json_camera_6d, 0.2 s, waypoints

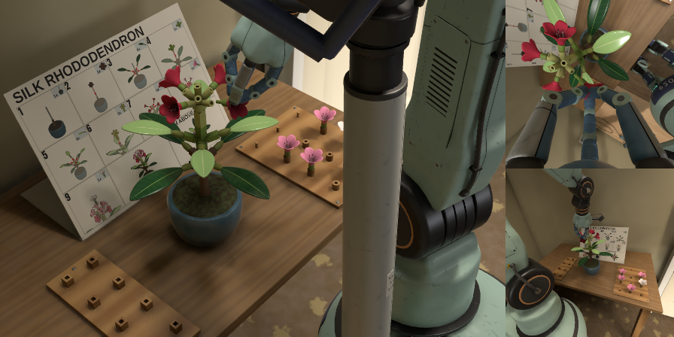R -22 -115 1148, -35 67 65, 61 70 -39, 0, tips 0 -11 146, 5 3 146, -6 3 146. Base. Camera 1016, 0 -75 -66
{"arm": {"position": [-0.022, -0.115, 1.148], "rotation": [0.713, -0.260, 0.651, 0.606, 0.696, -0.385], "gripper": 0.000, "thumb": [0.000, -0.011, 0.146], "index": [0.005, 0.003, 0.146], "middle": [-0.006, 0.003, 0.146]}, "base": [0.000, 0.000, 0.000]}

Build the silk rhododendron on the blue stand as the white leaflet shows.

{"arm": {"position": [-0.029, -0.114, 1.153], "rotation": [0.713, -0.267, 0.648, 0.619, 0.674, -0.404], "gripper": 0.000, "thumb": [0.000, 0.001, 0.140], "index": [-0.009, -0.005, 0.136], "middle": [0.009, -0.006, 0.137]}, "base": [0.000, 0.000, 0.000]}
